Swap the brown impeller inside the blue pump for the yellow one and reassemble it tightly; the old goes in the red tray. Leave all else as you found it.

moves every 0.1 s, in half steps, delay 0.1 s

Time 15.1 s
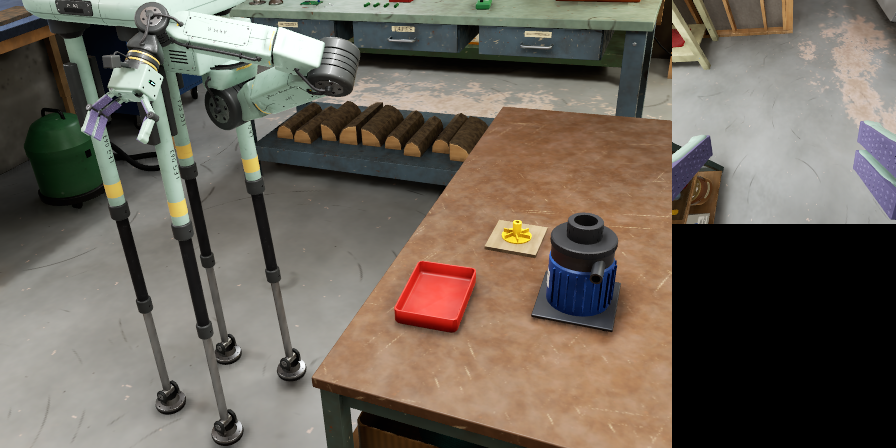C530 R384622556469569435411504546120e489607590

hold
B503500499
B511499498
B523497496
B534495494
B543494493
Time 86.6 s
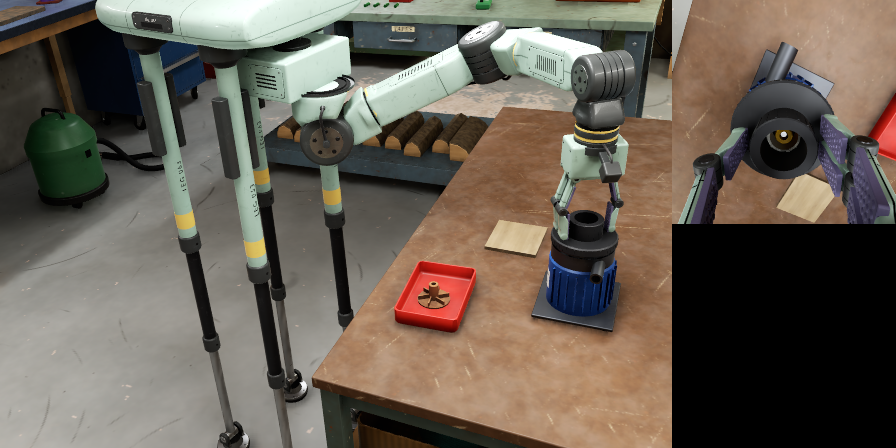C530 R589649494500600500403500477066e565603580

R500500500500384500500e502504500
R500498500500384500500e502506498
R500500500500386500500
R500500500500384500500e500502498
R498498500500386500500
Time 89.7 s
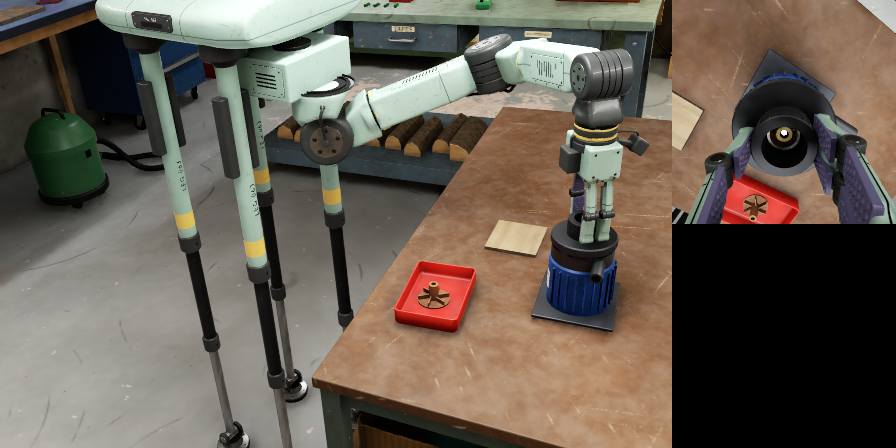C530 R589649494500600500492500400053e567609580

R500500498500618500500
R500500498500616500500
R500500498500618500500
R500500498500616500500
R500500498500616500500e498494500
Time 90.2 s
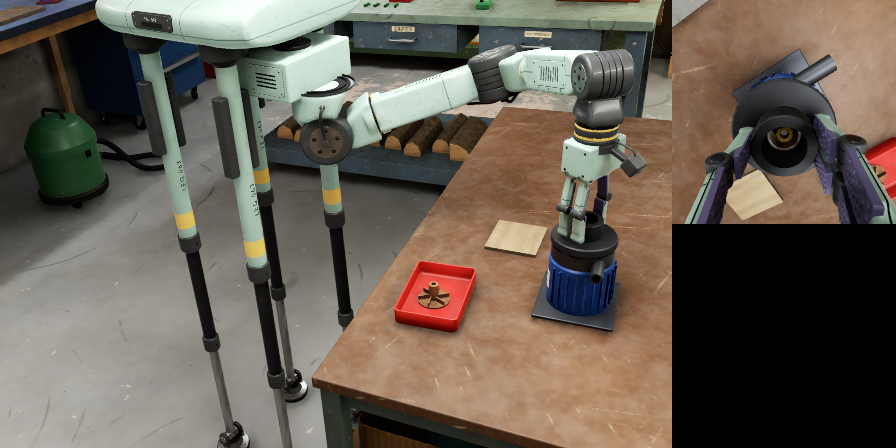C530 R589649495500600500407500464053e569614579

R500500498500618500500
R500500498500616500500
R498500498500616500500
R498500498500616500500e495488503
R498500498500616500500
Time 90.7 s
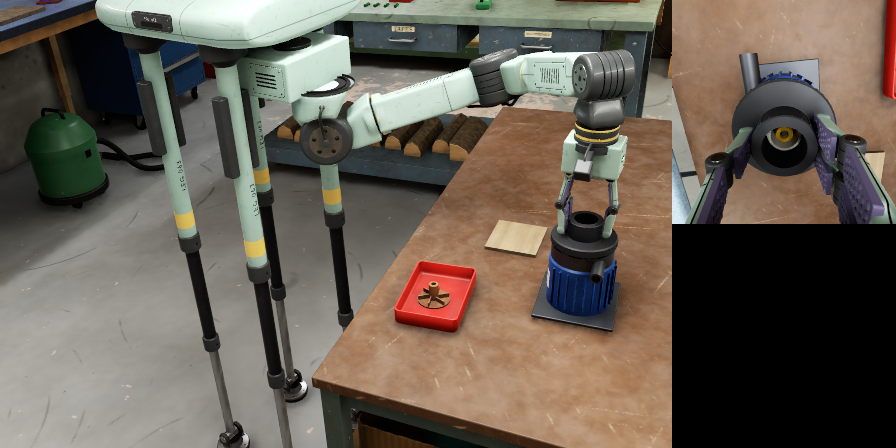C530 R589649494500600500427500568053e568613579

R498500498500616500500
R498500500500616500500e500500502
R498500500500618500500e497490504
R498500500500618500500
R498500500500618500500
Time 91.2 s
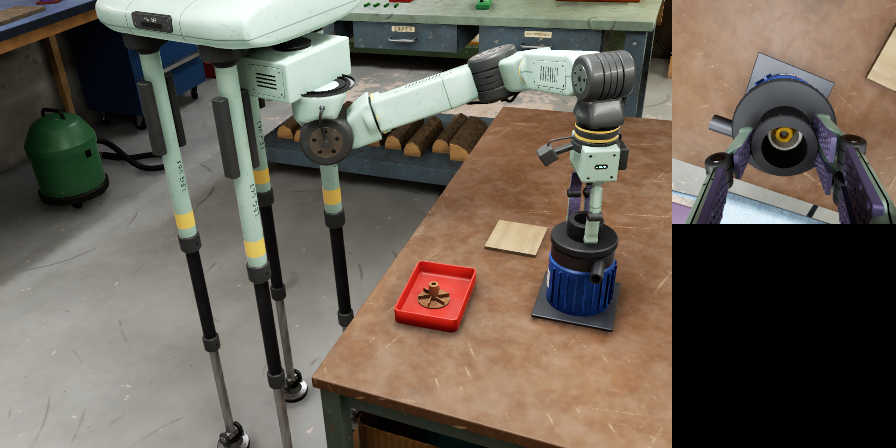C530 R589649494500600500527500596053e568613579

R498500500500610500500
R498500500500592500500
R500500500500564500500
R500500500500528500500
hold
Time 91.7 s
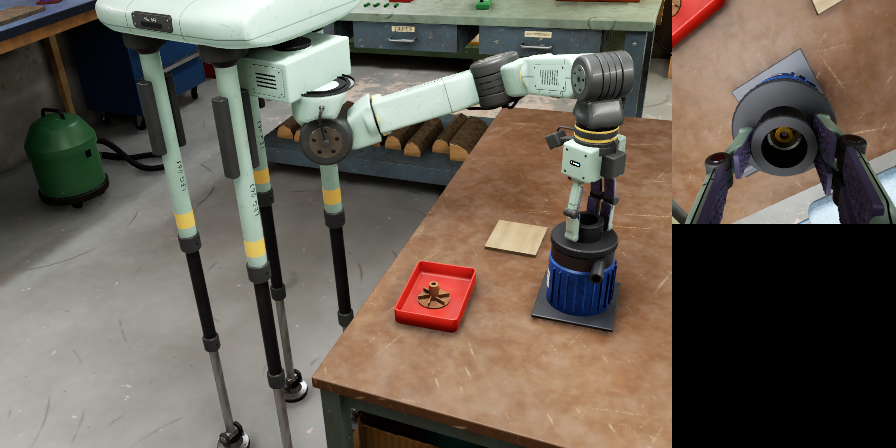C530 R589650494500600500584500554053e569616578

hold
R500500500500500500513
hold
hold
hold
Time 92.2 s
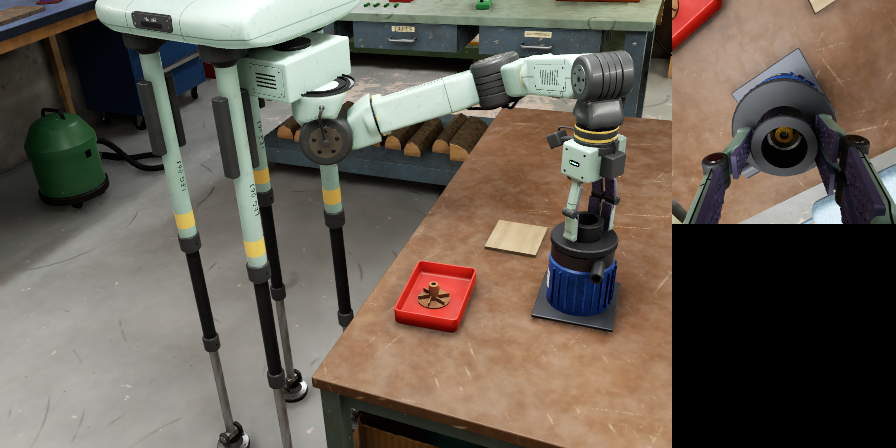C530 R589650494500600500584500554064e569616578

hold
hold
R500500500500494500500
R500500500500466500500
R500500500500436500500
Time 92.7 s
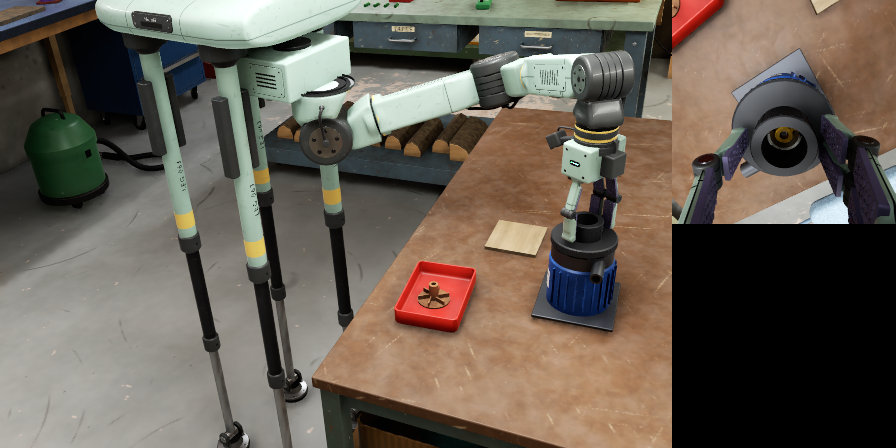C530 R589650494500600500578500563067e569615578

R500500500500408500500
R500500500500392500500
R500498500500384500500
R500500500498384500500
R500500500498384500500
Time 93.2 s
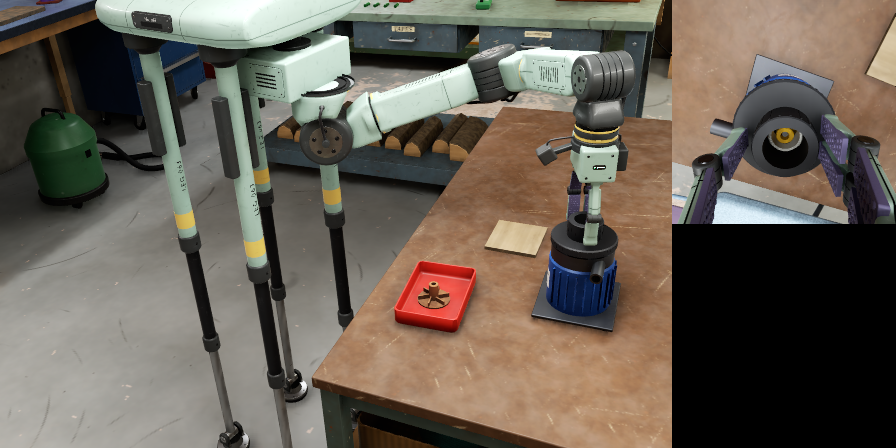C530 R589650494501600500488500599067e568612579

R500500502500384502500
R502500502500384502500
R500498500500382500500
R500500500500386500500
R500500500500384500500
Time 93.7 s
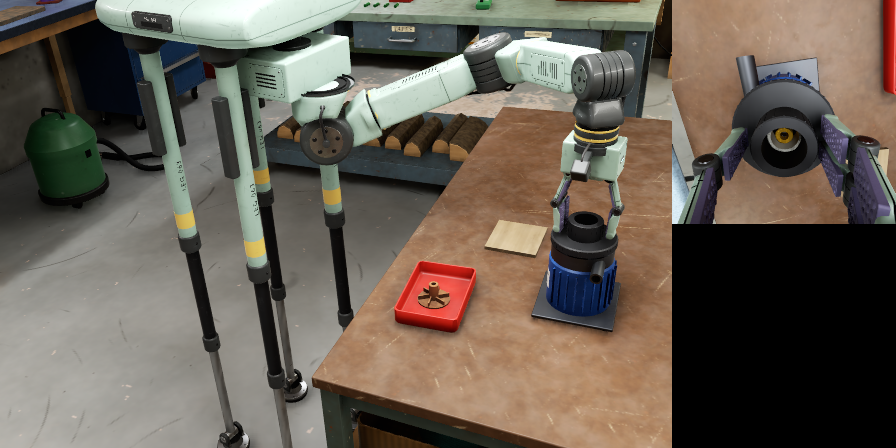C530 R589649494500600500406500533067e566606580

R500500500500386500500
R500500500500382500500
R500500500500382500500e496492501
R500500500500382500500
R500500500500384500500e502506500
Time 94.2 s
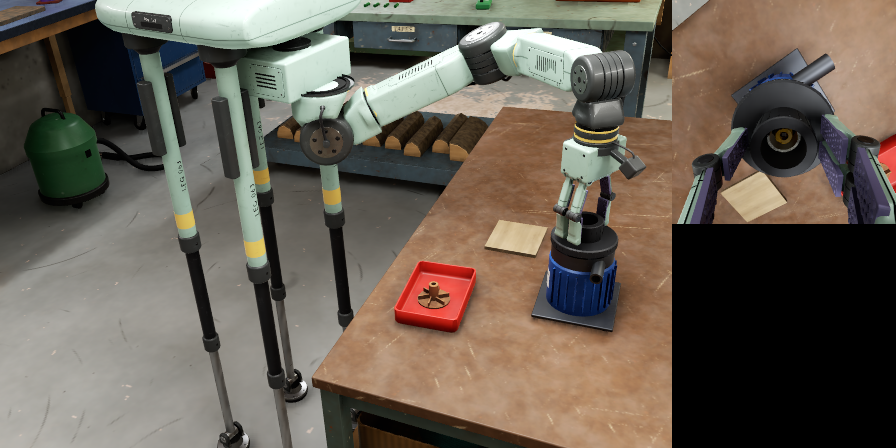C530 R589650494500600500428500431067e564602580

R500498500500382500500
R500500500500386500500e502502500
R500498500500382500500e504506501
R500500500500384500500
R500502500500382500500e500502500
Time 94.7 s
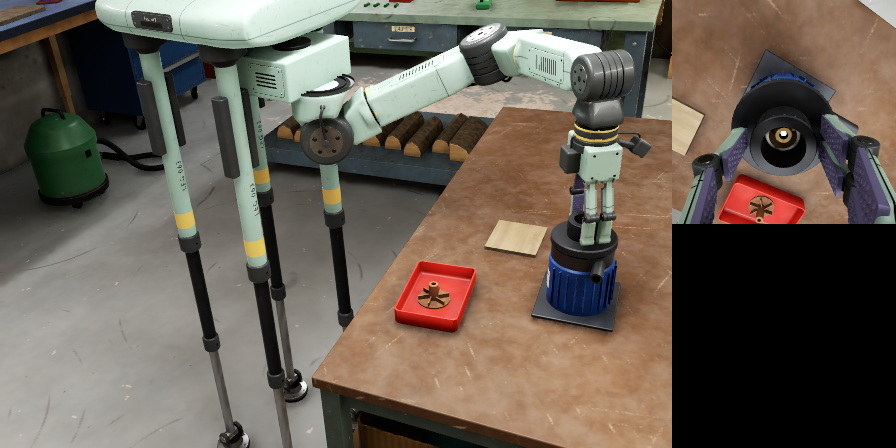C530 R589649494500600500531500405067e565603580

R500500500500384500500
R500500500500386500500e496492501
R500498500500400500500
R498500500500420500500
R500500500500454500500
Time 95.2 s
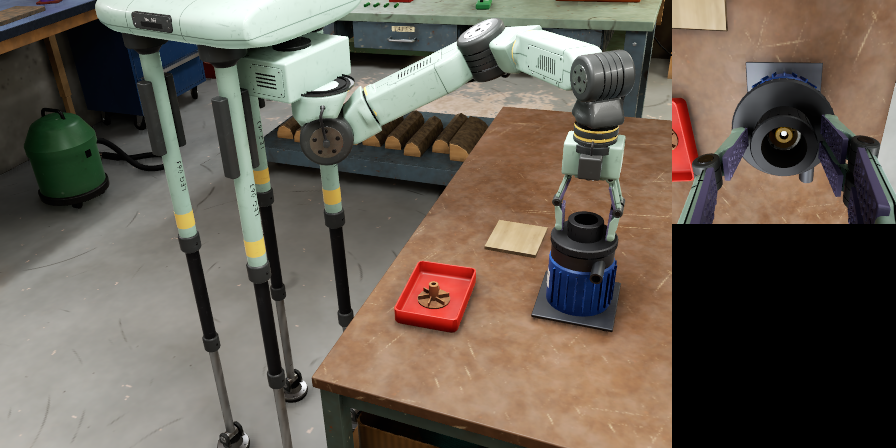C530 R589649494500600500596500473067e563600580

R500500500
hold
hold
hold
R500500500500500500460
R500500500500500500460
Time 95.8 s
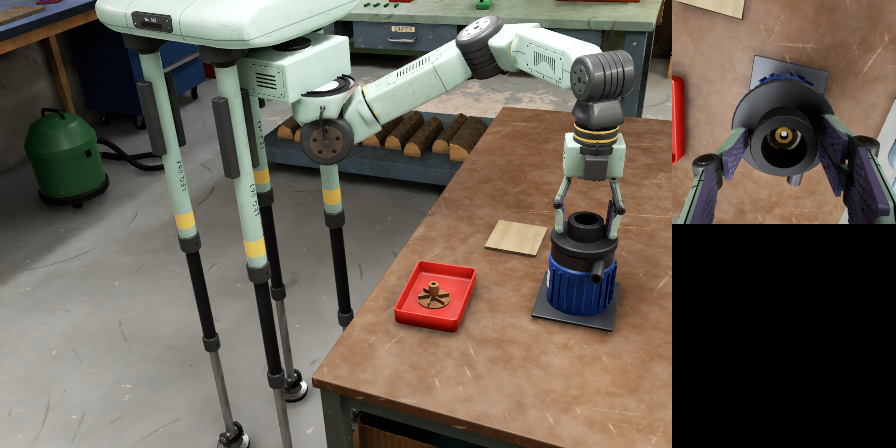C530 R589649494500600500598500479066e563600580

R500500500500500500460
R500500500500500500460
R500500500500500500460
R500500500500500500490
R500500500500506500490
